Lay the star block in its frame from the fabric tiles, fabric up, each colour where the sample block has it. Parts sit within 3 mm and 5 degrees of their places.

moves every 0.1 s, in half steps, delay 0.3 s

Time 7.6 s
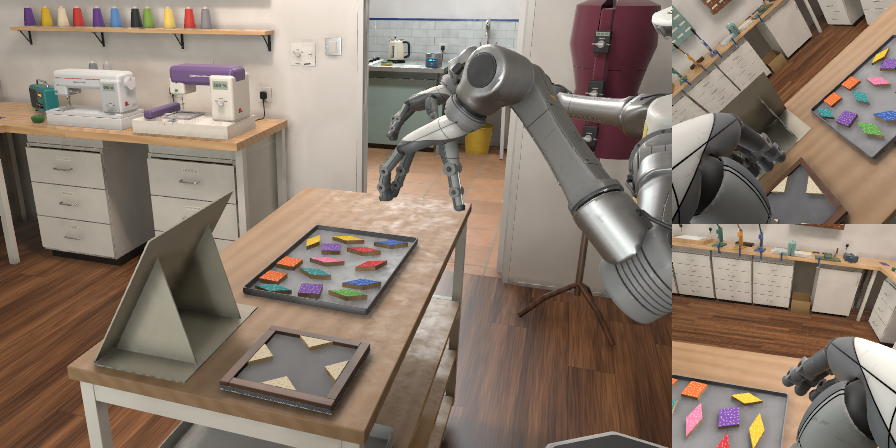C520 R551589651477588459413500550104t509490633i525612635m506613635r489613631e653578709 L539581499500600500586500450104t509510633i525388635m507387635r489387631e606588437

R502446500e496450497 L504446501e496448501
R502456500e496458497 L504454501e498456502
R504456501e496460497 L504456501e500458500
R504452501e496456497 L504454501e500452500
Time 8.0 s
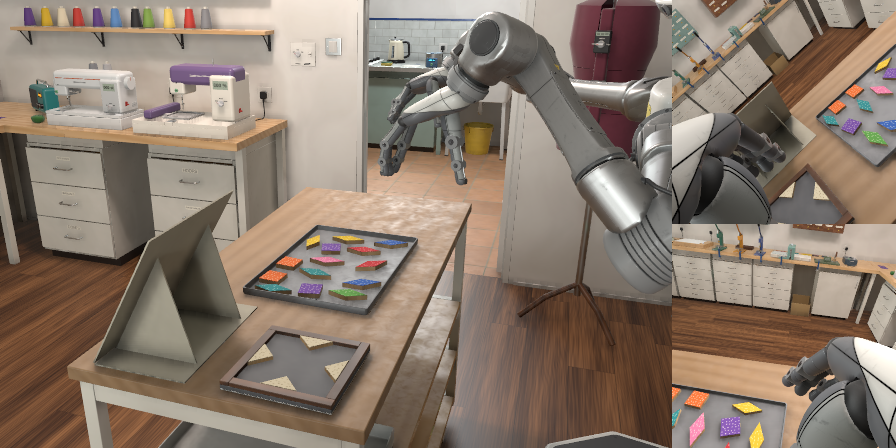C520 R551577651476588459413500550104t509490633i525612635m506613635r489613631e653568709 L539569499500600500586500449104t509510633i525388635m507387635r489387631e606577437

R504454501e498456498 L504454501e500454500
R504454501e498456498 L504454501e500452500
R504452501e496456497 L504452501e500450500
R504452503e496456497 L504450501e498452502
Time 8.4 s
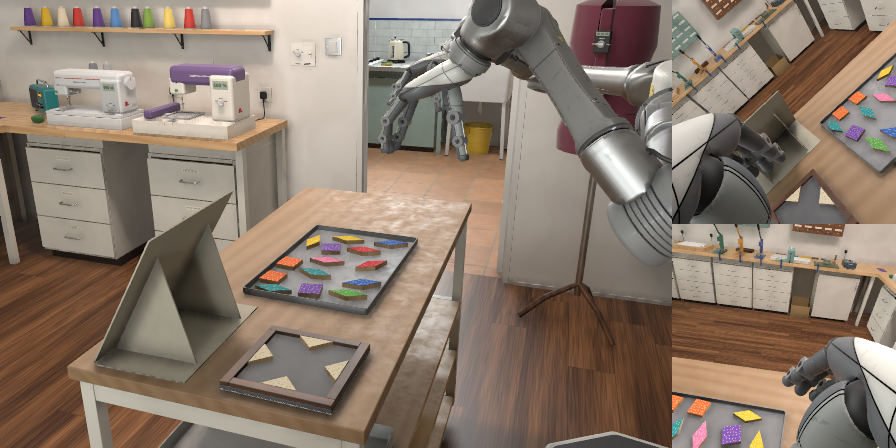C520 R551568651477588459413500550104t509490633i525612635m506613635r489613631e653558709 L539560499500600500586500450104t509510633i525388635m507387635r489387631e606568437

R504454503e498456498 L502452500e498454502
R504458501e498458498 L502456500e500456500
R504466501e498462498 L504464501e502460498
R504478501e498474498 L504476501e502474498
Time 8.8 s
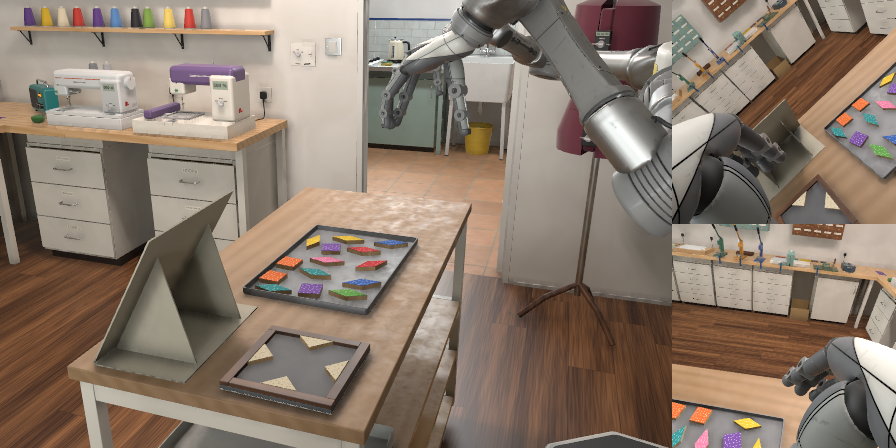C520 R551558651477588459413500550104t509490633i525612635m506613635r489613631e653548709 L539549499500600500586500450104t509510633i525388635m507387635r489387631e606558437

R504488501
R502496500 L504496503
R502498500
hold
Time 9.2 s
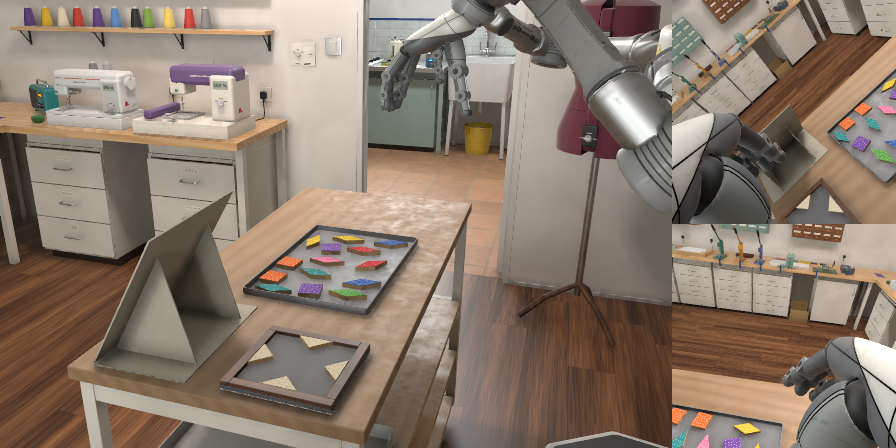C520 R551552651477588460413500550104t509490633i525612635m506613635r489613631e653540709 L539543499500600500586500450104t509510633i525388635m507387635r489387631e606550437

hold
hold
B503504506
B509512516
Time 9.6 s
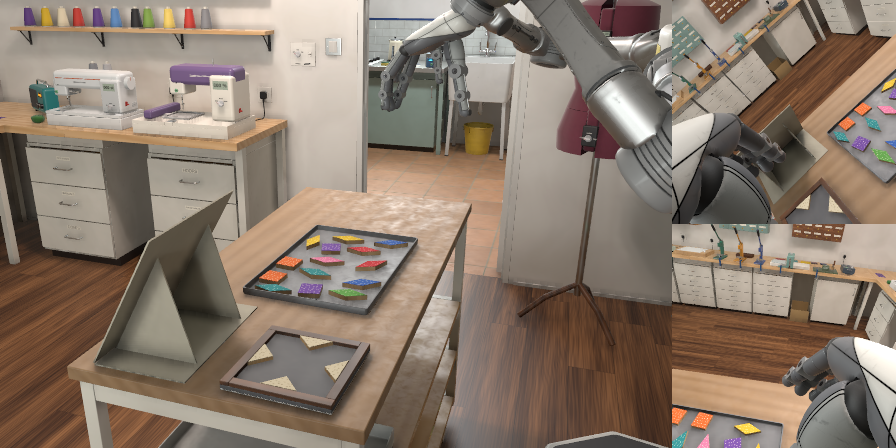C520 R551552651477588459413500550104t509490633i525612635m506613635r489613631e653540709 L539543500500600500586500450104t509510633i525388635m507387635r489387631e606550437

B515521527
B521529537
B526536547
B530542556
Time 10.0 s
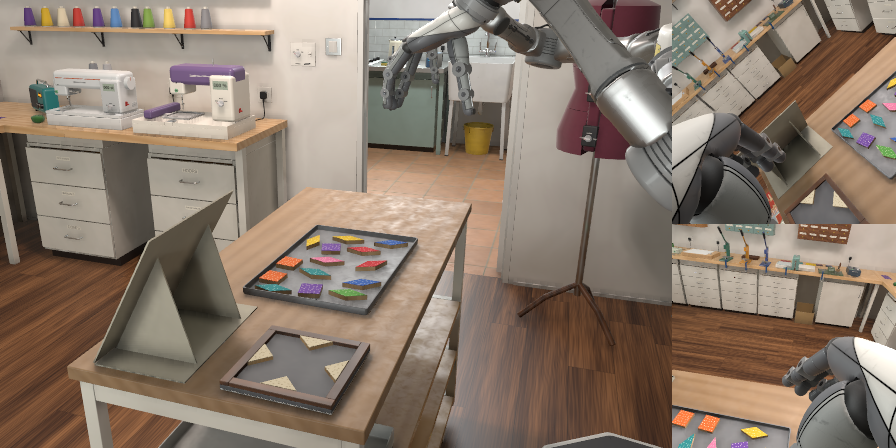C520 R546551646477588458412500547104t509490633i525612635m506613635r489613631e647540707 L539542494500600500588500452104t509510633i525388635m507387635r489387631e606550434

B533548562
B536552567
B537555571
B538556573
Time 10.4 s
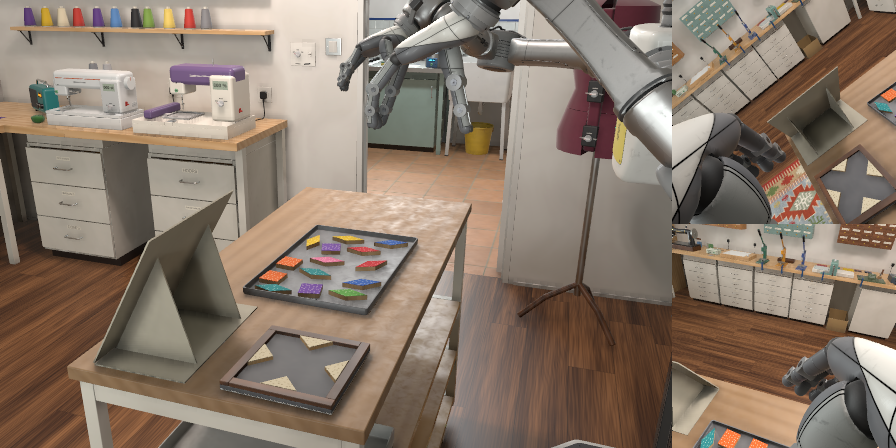C520 R516552613484588456406500533104t509490633i525612635m506613635r489613631e612540691 L531543462500600500594500466104t509510633i525388635m507387635r489387631e608550415

B538555572
B537553569
B534550565
B531546559
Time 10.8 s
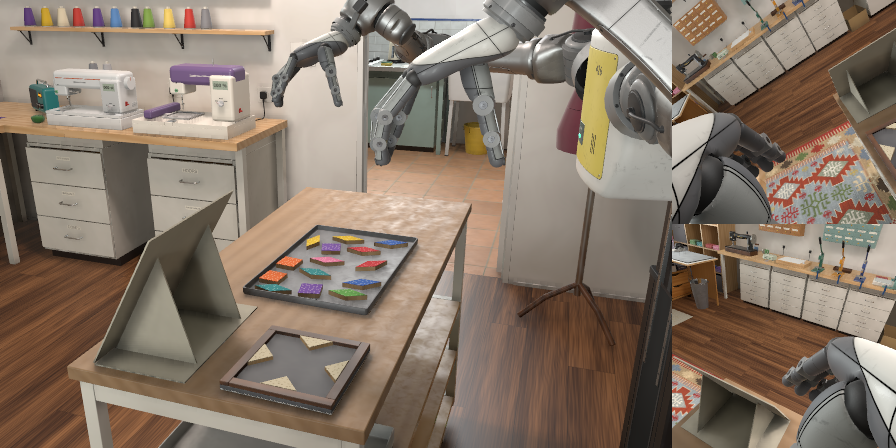C520 R484552560494588453401500512104t509490633i525612635m506613635r489613631e562540658 L532543415500600500599500487104t509510633i525388635m507387635r489387631e617550387

B527539551
B523532542
B518524533
B512516522
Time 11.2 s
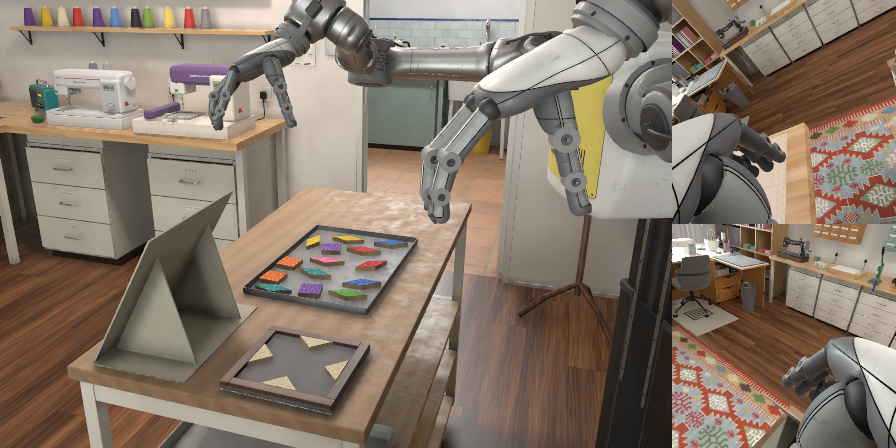C520 R467552508503588453400500494104t509490633i525612635m506613635r489613631e523540618 L540544375500600500600500506104t509510633i525388635m507387635r489387631e630550363

B505507510
hold
hold
hold
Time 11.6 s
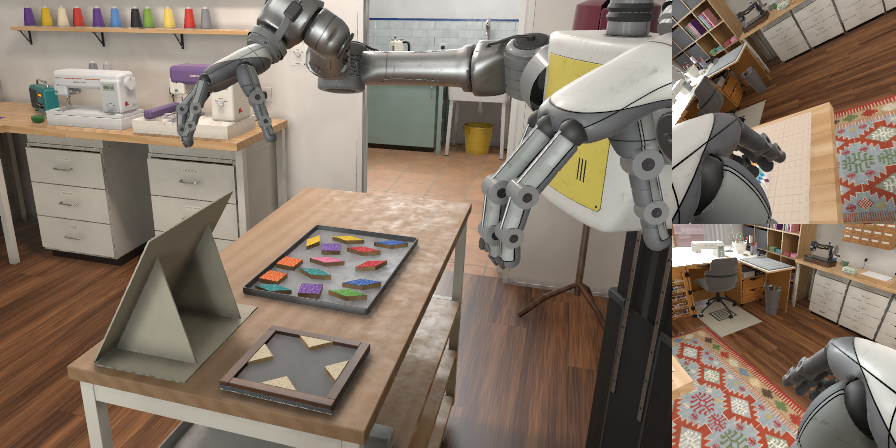C520 R462552484507588454401500485104t509490633i525612635m506613635r489613631e507540595 L547544358500600500599500514104t509510633i525388635m507387635r489387631e638550352

hold
hold
hold
hold
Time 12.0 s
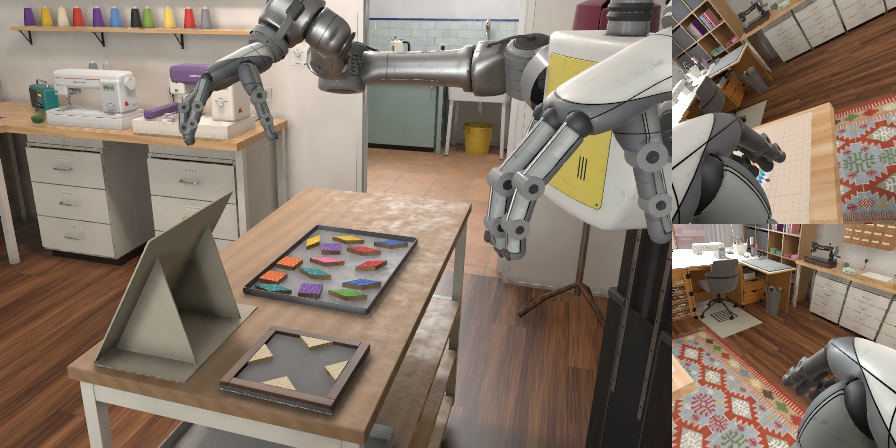C520 R462552485507588453401500485104t509490633i525612635m506613635r489613631e506540594 L548543359500600500599500515104t509510633i525388635m507387635r489387631e639550352

hold
R503498505 L503496505
Ri498500500m499486500r500495501
Ri495500500m498458489r499471498
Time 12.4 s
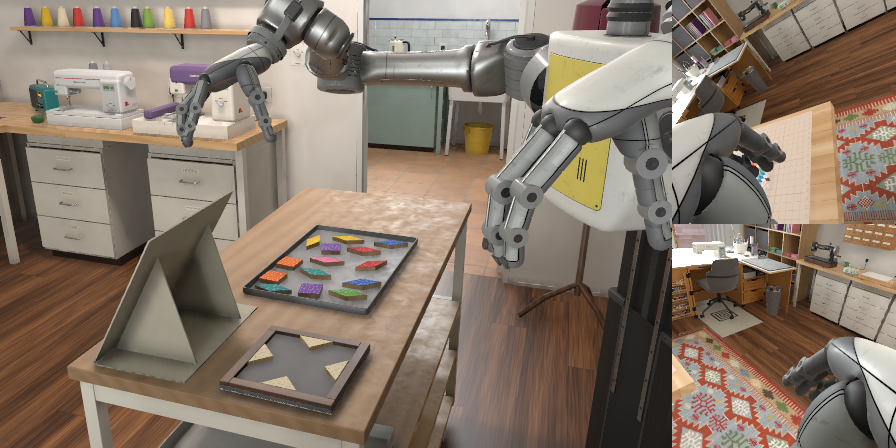C520 R462552484507588454401500485104t509490633i525612635m506613635r489613631e506540593 L547543358500600500599500515104t509510633i525388635m507387635r489387631e639550352

Ri493500500m500441463r499437474
Ri494500499m501454449r501440447
Rm502479460r505468448
Rr502495471
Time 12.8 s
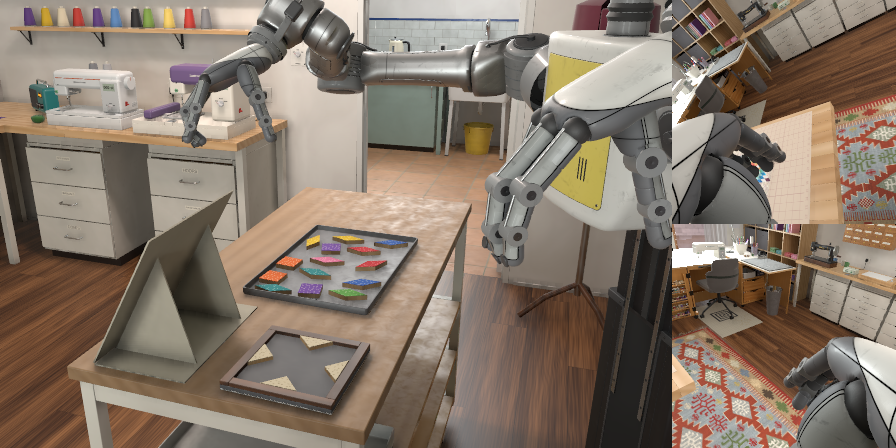C520 R462552484507588454401500485090t509490633i521612635m505581629r487592631e506540593 L547543358500600500599500515104t509510633i525388635m507387635r489387631e639550352

Rm500499495r500499492
Rr500499495
R501500508m500500499
R496502524500500498500
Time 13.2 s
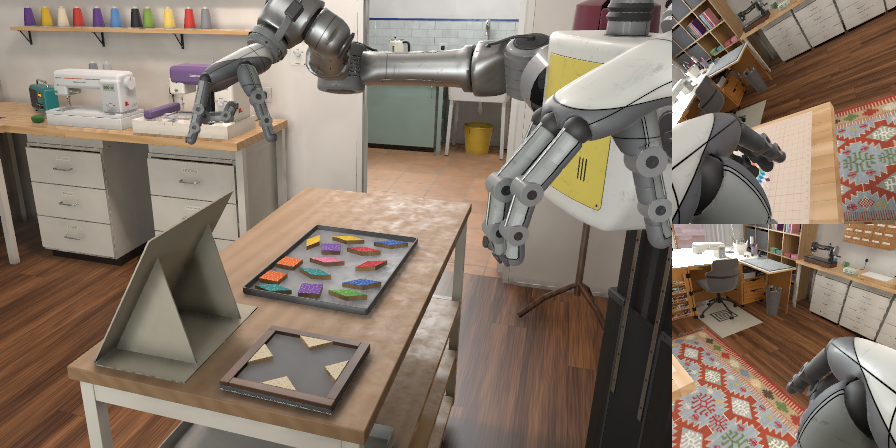C520 R462552484507588454401500485071t509490633i517608636m506547581r489544575e506540593 L547543359500600500599500515104t509510633i525388635m507387635r489387631e639550352

R491504543499500496500
R484508560499498494500
R479512576500498490500
R474514591500498488500
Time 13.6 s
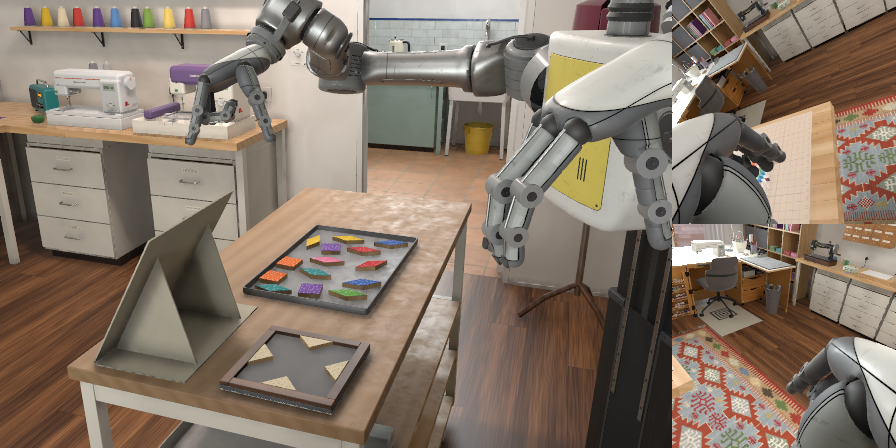C520 R461553487508588454401501485071t509490633i517608636m506547580r489543571e506540595 L547543358500600500599500515104t509510633i525388635m507387635r489387631e639550352

R473516599498498487500
R472518603498500487500
R472518605500500488500
R470516604500498488500e529490544
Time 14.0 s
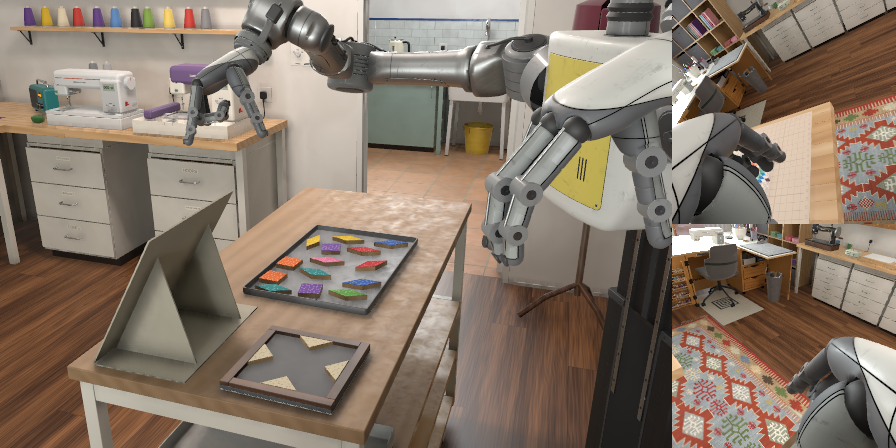C520 R456556504515587454402509484071t509490633i517608636m506547580r489543571e511541606 L547543359500600500599500514104t509510633i525388635m507387635r489387631e639550352

R470516602500498488500
R470516604500498488500
R470518604500498488500
R470518604500498488500
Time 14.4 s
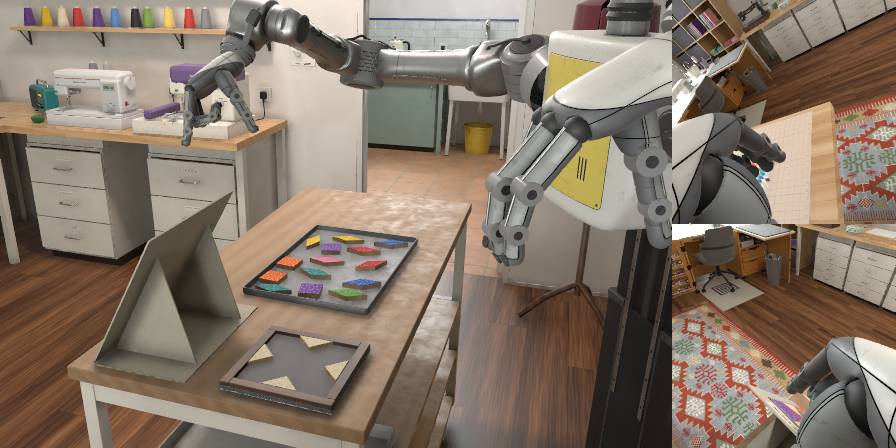C520 R449560526524585453403518482071t509490633i517608636m506547580r489543571e518541618 L547543358500600500599500515104t509510633i525388635m507387635r489387631e639550352

R470520604502500488500
R470518602502500488500
R470516602502498488500
R473518601500498488500
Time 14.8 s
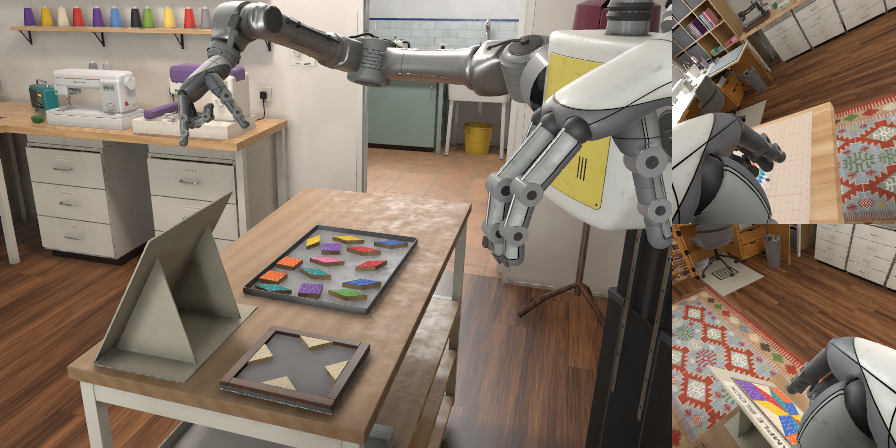C520 R443564548533582453406527481071t509490633i517608636m506547580r489543571e523541623 L547543359500600500599500515104t509510633i525388635m507387635r489387631e639550352

R474518593500498488500
R478516581502498490500
R482512570503500492500
R487508553503500494500
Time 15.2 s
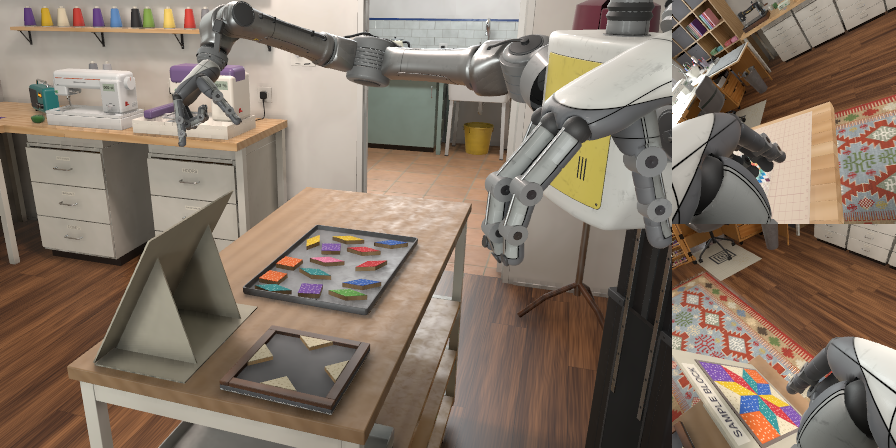C520 R436568570541578453409536480071t509490633i517608636m506547580r489543571e523540623 L547543359500600500599500515104t509510633i525388635m507387635r489387631e639550352

R492506535503500496500
R497502518
hold
hold
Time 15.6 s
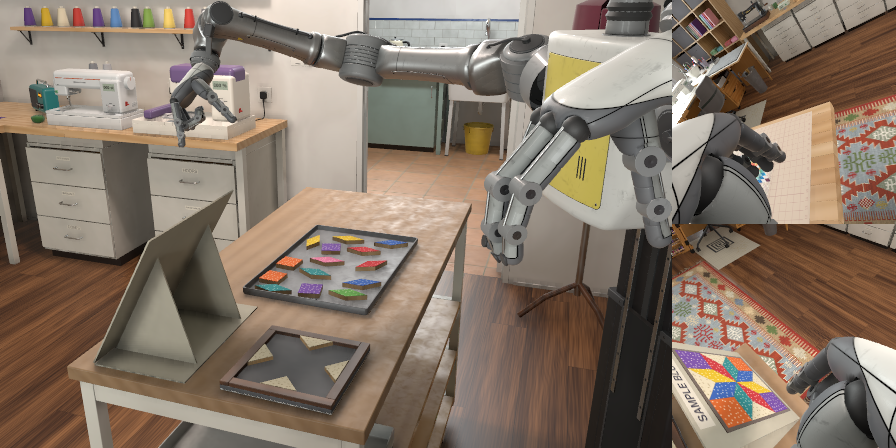C520 R432571584546576454411541479071t509490633i517608636m506547580r489543571e519539618 L547543359500600500599500515104t509510633i525388635m507387635r489387631e639550352

hold
hold
R502498498
hold
R504498499
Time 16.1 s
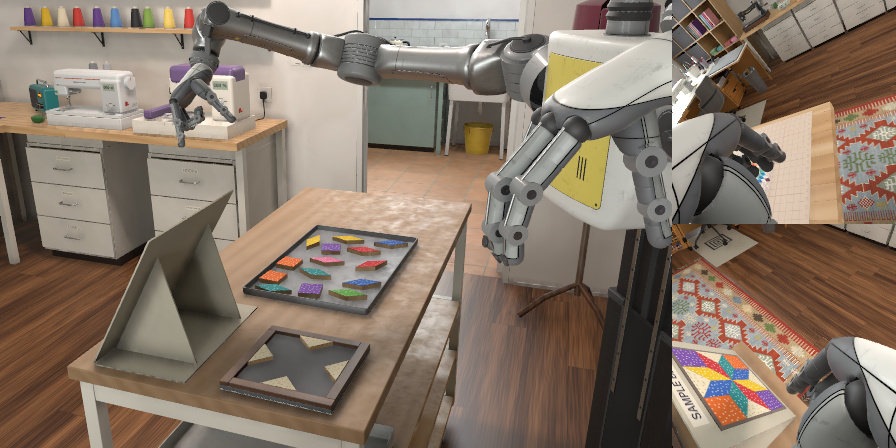C520 R431571585546576454411541480071t509490633i517608636m506547580r489543571e518538617 L547543359500600500599500515104t509510633i525388635m507387635r489387631e639550352

hold
hold
R517508505500498502500t501503501i500502500
R533518510499496504500t501506501i500498500
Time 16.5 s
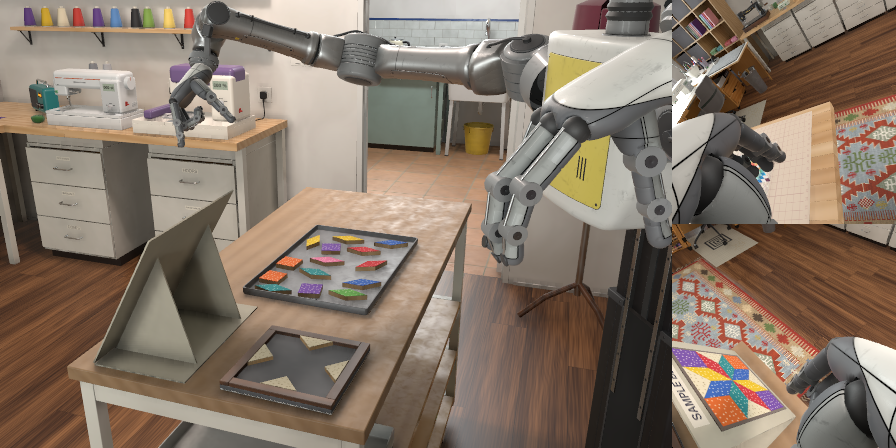C520 R431571585546576454411541480071t509490633i517608636m506547580r489543571e518538617 L547543359500600500599500515104t509510633i525388635m507387635r489387631e639550352

R550528517499494506500t502509501i500494500e544514554
R563534521499492506500t502510500i500491500e558514563
R575546523499492508500t502510500i500491500e566524566
R581556524498490510500t502509498i500491497e576526566
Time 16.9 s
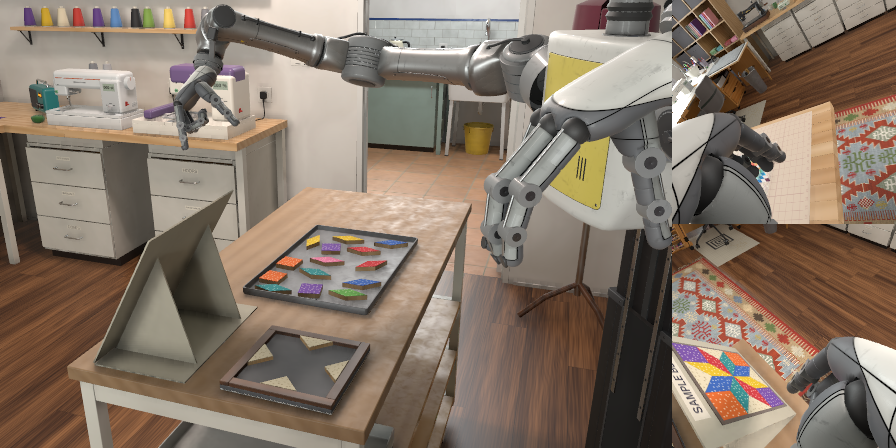C520 R434573585545577455411540479068t509493634i517608636m506547580r489543571e521540621 L547543358500600500599500514104t509510633i525388635m507387635r489387631e639550352

R583562524496488510500t502509495i500490494e579518560
R583566524496488511500t502510492i499490491
R581572524496488511500t503510490i500490491
R577576523498488512500t501504495i500496495
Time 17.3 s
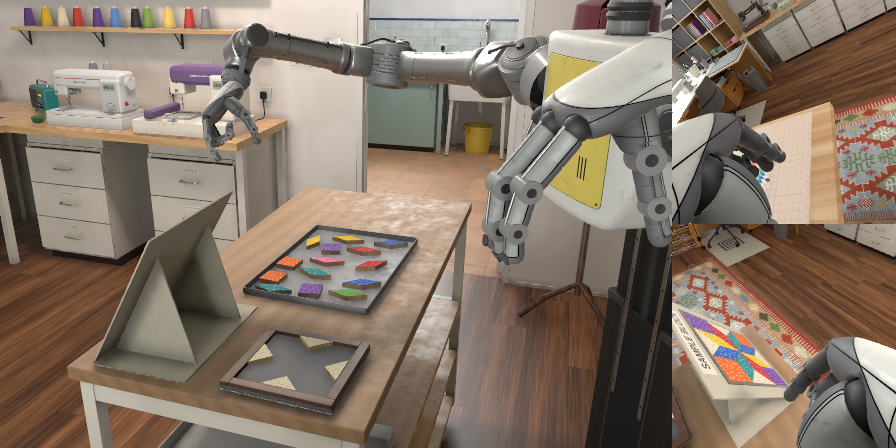C520 R449583590543580458410534473048t511506634i517595635m506547580r489543571e536544636 L547543359500600500599500515104t509510633i525388635m507387635r489387631e639550352

R574578521498486512500t500502496i500497497
R568582520496486511500t500501498
R562586519496486511500e544518518
R556592516496486511500t500503500i500499500e536524512
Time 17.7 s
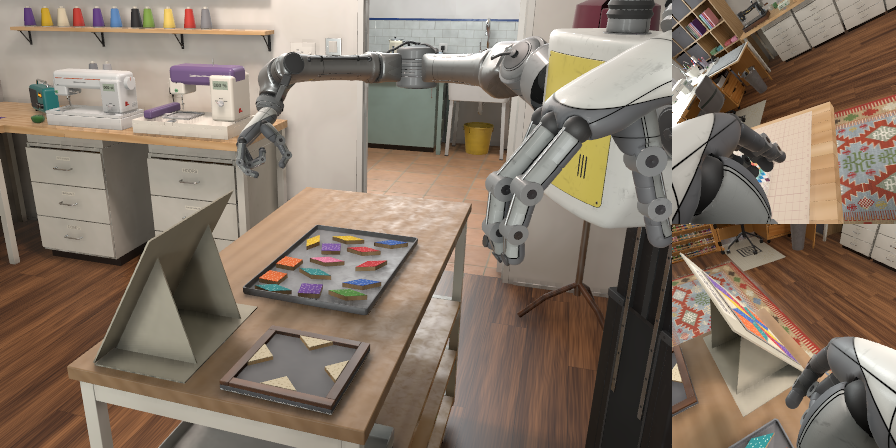C520 R466599595539583461410526464030t514518624i517582624m506547580r489543571e554546648 L547543359500600500599500515104t509510633i525388635m507387635r489387631e639550352

R550594515496486511500t500502502i501495499m500500499e529536507
R544596514496486513500t500501500i500499500m501500500e524548502
R537600510496486513500t500501500i500498500e519558497
R529598507496486511500i499502501m500500501
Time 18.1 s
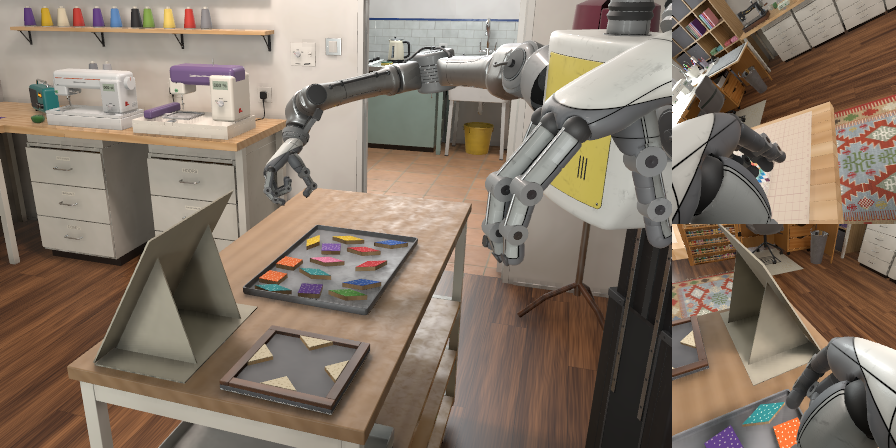C520 R479618599536586463413516454028t515519622i517581623m506547580r489543571e565549652 L547543359500600500599500514104t509510633i525388635m507387635r489387631e639550352

R519590505496488511500
R511576504496490510500i500502500
R508560501497492508500
R504544501499494506500
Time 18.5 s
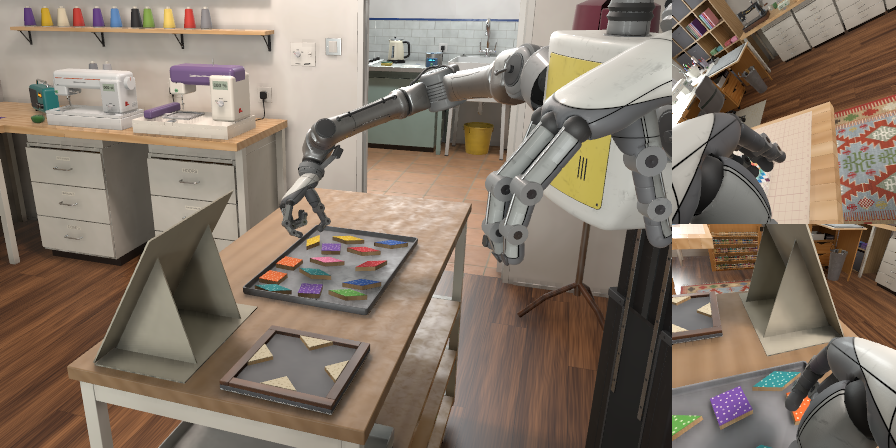C520 R487640602532587463417507444026t515521622i517579623m507547580r489543571e569561652 L547543359500600500599500514104t509510633i525388635m507387635r489387631e639550352

R502522500
hold
hold
hold
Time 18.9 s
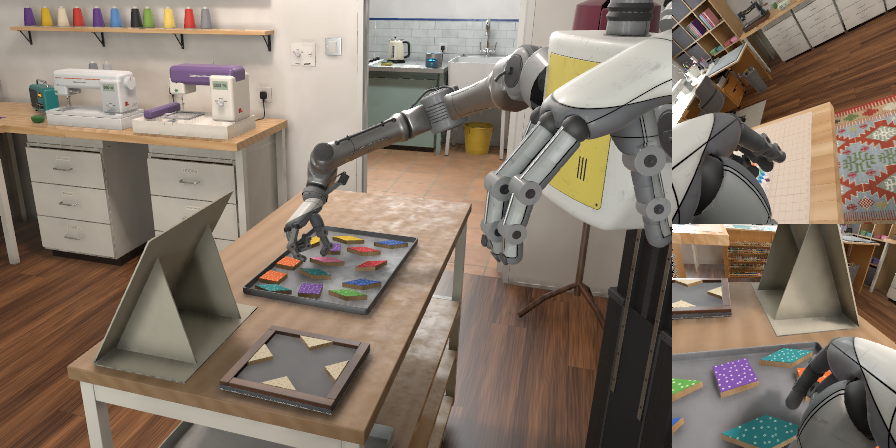C520 R488654602529588463421500439026t515521623i517581623m507547581r489543571e570573649 L547543359500600500599500514104t509510633i525388635m507387635r489387631e639550352

R502498500
R502498498t500498500i500501500
R503500494
R504500490
R504500489
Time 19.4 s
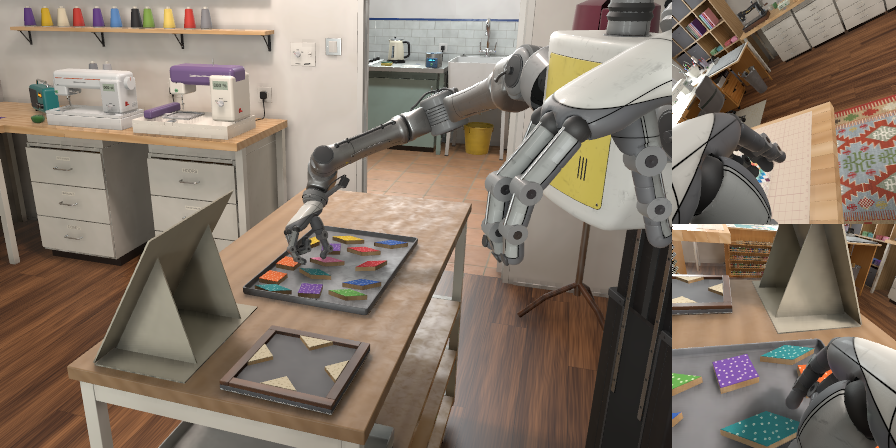C520 R488655602529588463421500439026t515521623i517581623m507547581r489543571e570574648 L547543359500600500599500515104t509510633i525388635m507387635r489387631e639550352

R504500489
R504500489
R504500489500502500500
R504502489
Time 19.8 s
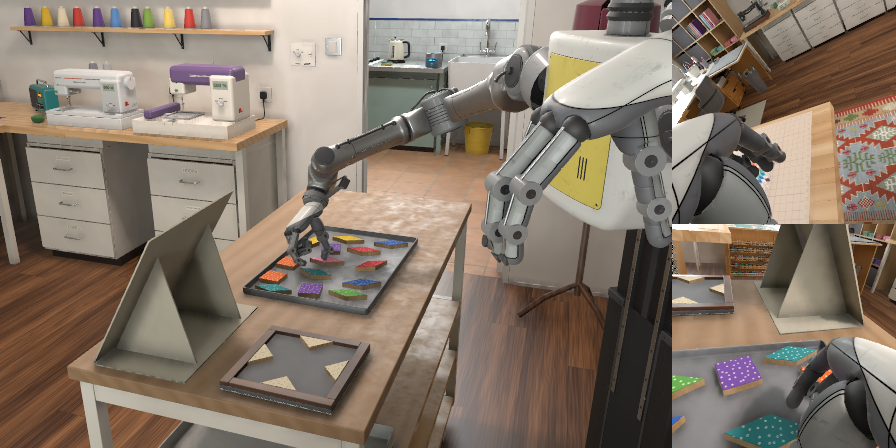C520 R488655600529588463421500439029t515519623i517582623m507547581r489543571e570574648 L547543359500600500599500515104t509510633i525388635m507387635r489387631e639550352

R504504490
R501506494
R501508494
R503508494
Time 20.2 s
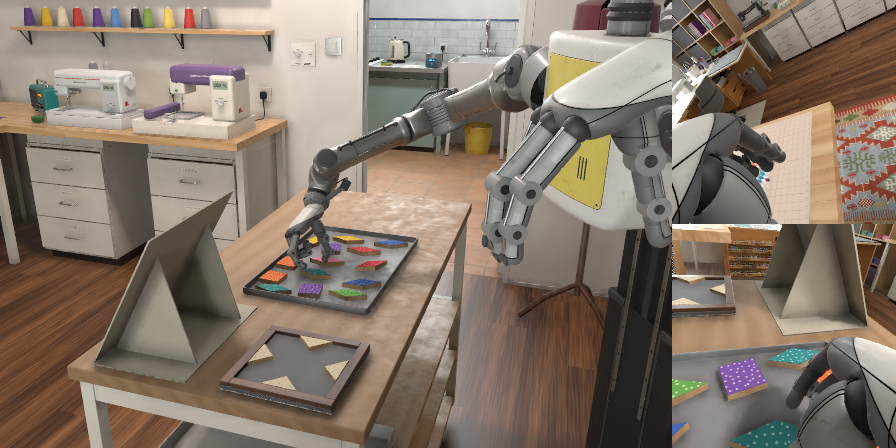C520 R489655598529588463420500439029t515519623i517582623m507547581r489543571e570574648 L547543359500600500599500515104t509510633i525388635m507387635r489387631e639550352

R503508494
R502508498
R502508500500502500500
R502506500e496500499
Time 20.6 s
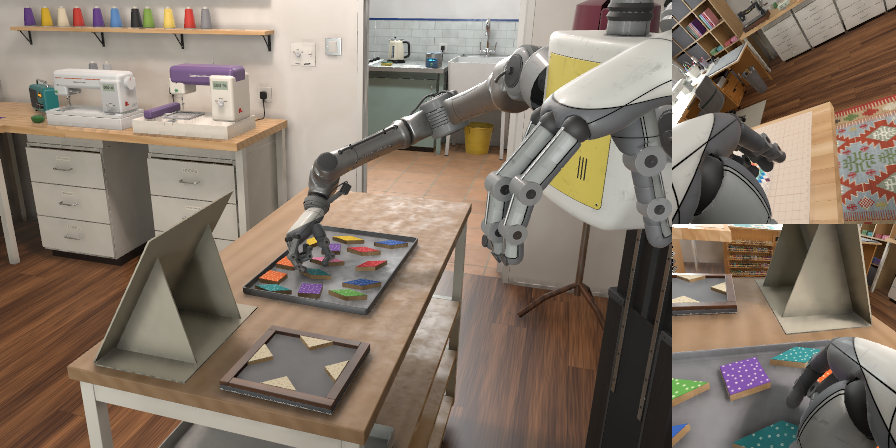C520 R489657596528588463420500440029t515519623i517582623m507547581r489543571e570575648 L547543359500600500599500515104t509510633i525388635m507387635r489387631e639550352

R502506500e494500499
R502504500
R502506500
R502506502
